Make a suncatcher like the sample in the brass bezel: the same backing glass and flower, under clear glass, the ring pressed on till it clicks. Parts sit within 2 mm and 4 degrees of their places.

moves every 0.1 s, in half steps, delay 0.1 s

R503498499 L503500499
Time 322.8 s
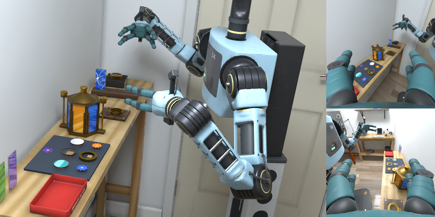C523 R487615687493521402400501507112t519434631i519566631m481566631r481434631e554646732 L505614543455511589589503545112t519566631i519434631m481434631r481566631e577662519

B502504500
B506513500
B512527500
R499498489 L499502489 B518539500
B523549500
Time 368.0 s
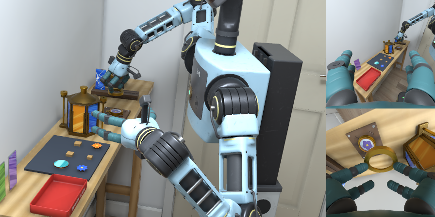C523 R466665677470594515454499411043t519471613i519530614m481520608r481480608e547577690 L489614495455511589589503545112t519566631i519434631m481434631r481566631e562662472

R508578563503524499500
R507562544502518501500
R507544525500512500500
hold
hold
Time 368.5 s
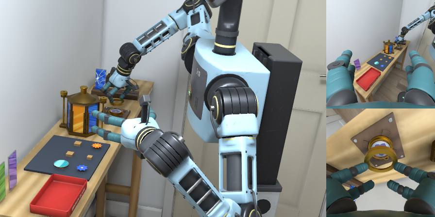C523 R467679689473594519442499419043t519471613i519530614m481520608r481480608e542582693 L489614496455511589589503545112t519566631i519434631m481434631r481566631e562662472

R503502499
hold
hold
R500510500
R501522498
R501536498
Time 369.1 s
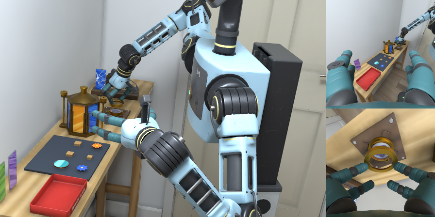C523 R467682689473594519441500419043t519471613i519530614m481520608r481480608e541583693 L489614495455511589589503545112t519566631i519434631m481434631r481566631e562662472

R501540498
R503532499
R503520499
hold
hold
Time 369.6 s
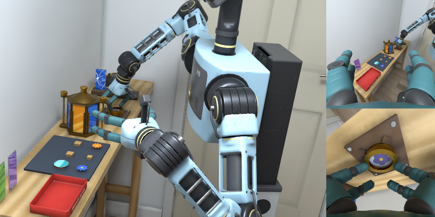C523 R467688689473594519441500419043t519471613i519530614m481520608r481480608e538587694 L489614496455511589589503545112t519566631i519434631m481434631r481566631e562662472

hold
R502504501
R502508501
R502510501
R502510501
R503514503
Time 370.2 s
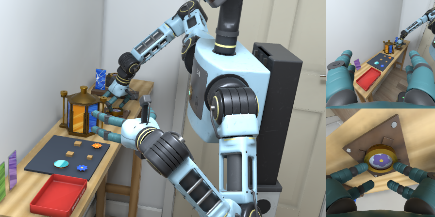C523 R467689689473594519441499419043t519470613i519530614m481520608r481480608e538588695 L490614495455511589589503545112t519566631i519434631m481434631r481566631e562662472

R503518503
hold
hold
Rt500506496i500491495m500501500r500499500
R501518504502500501500
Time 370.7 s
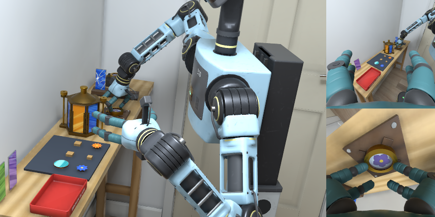C523 R467689688473595519441499419043t519470613i519530614m481520608r481480608e538588695 L490614495455511589589503545112t519566631i519434631m481434631r481566631e562662472

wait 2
R501518504t500507497i500490495m500499500r500501500
R501520504t500507496i500489494
R501522504m500498499
R500524506
R500526506i500490495m500500499
Rm500501500
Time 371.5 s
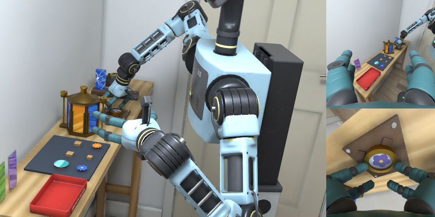C523 R467689688473595519441499419043t519471613i519530614m481519608r481480608e538588695 L490614495455511589589503545112t519566631i519434631m481434631r481566631e562662472

R500528506t500506497i500491495m500501501r500499500
Rm500501501
hold
hold
R501514504
R502504501
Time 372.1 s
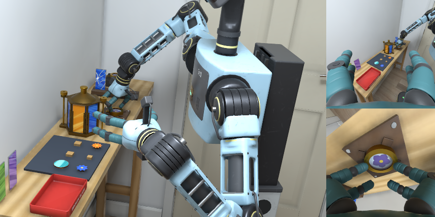C523 R467689688473595518441499419043t519471613i519530614m481520608r481479608e537589695 L490614495455511589589503545112t519566631i519434631m481434631r481566631e562662472

R502498501
R503496499t500507496i500490495m500499500r500501500
R503494499
Ri500489494m500499499
hold
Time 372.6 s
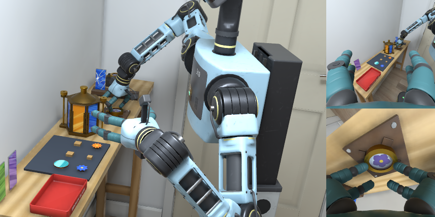C523 R467688688473594519441500419043t519471613i519530614m481520608r481480608e538588694 L489614496455511589589503545112t519566631i519434631m481434631r481566631e561662472

hold
R502498501i500490495m500501501
Rt500506497r500499500
Rt500503498i500495497m500501500
Rt500499500i500499500m500499499r500501500
Rt500496503i500504503m500502499r500498500
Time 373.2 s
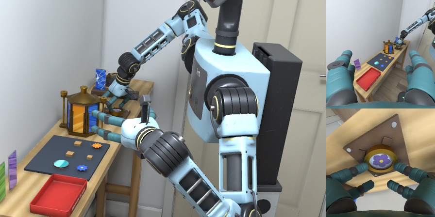C523 R467688689473594519441500419043t519471613i519530614m481520608r481480608e538588694 L489614496455511589589503545112t519566631i519434631m481434631r481566631e562662472

Rt500492505i500507505m500503500r500496500
Rt500494504i500506504m500511507r500489506
Rt500499500i500502501m500511508r500489507
Rt500502499i500497498
Rr500496504
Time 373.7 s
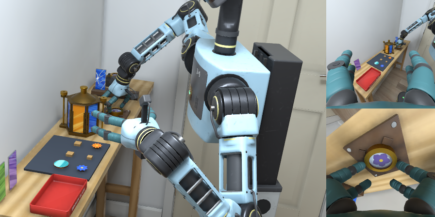C523 R467688689473594519441500419055t519465618i519536618m481528613r481472613e538588694 L489614495455511589589503545112t519566631i519434631m481434631r481566631e562662472

hold
Rm500501501r500499501
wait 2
R503488499
R503476499
R504450499
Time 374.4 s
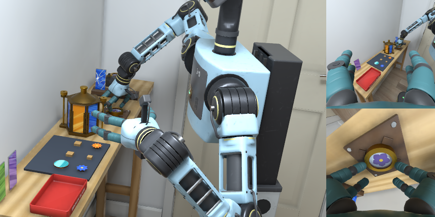C523 R467687688473594519441500419050t519467617i519533616m481532616r481468616e539587694 L489614496455511589589503545112t519566631i519434631m481434631r481566631e562662472

R508428496
R516406490
R525396481
R544402467
R555418458
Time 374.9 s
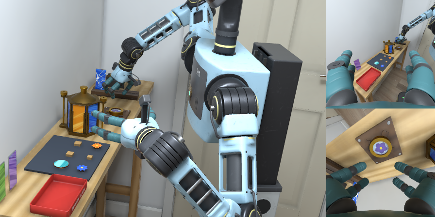C523 R469671687473594520441500419050t519467617i519533616m481532616r481468616e545578691 L489614496455511589589503545112t519566631i519434631m481434631r481566631e562662472

R555442457
R547464464
R531482476
hold
hold
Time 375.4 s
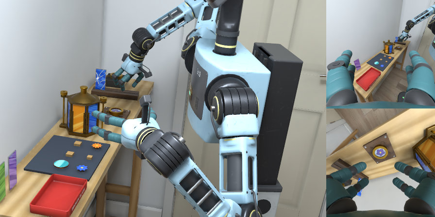C523 R479661679473594520441500419050t519467617i519533616m481532616r481468616e557568684 L490614495455511589589503545112t519566631i519434631m481434631r481566631e562662472

hold
hold
hold
hold
hold
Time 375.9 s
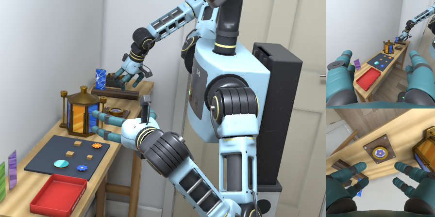C523 R479661679473594519441500419050t519467617i519533616m481532616r481468616e557568684 L489614495455511589589503545112t519566631i519434631m481434631r481566631e562662472

hold
hold
hold
hold
hold
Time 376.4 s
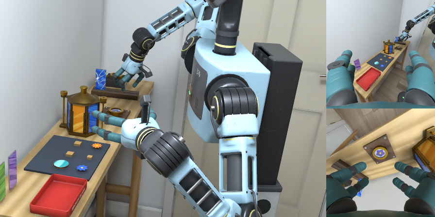C523 R479661679473594519441500419050t519467617i519533616m481532616r481468616e557568684 L489614495455511589589503545112t519566631i519434631m481434631r481566631e562662472

done
